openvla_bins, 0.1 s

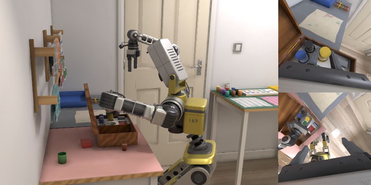R -41 -154 1926, -2 97 25, 27 -24 93, 110. L -179 138 1918, -34 44 83, 90 -10 43, 33. Base. Camera 716, 2 -97 -25

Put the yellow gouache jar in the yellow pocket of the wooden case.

128 128 128 128 128 128 255 128 129 128 128 127 128 66 128 128 128
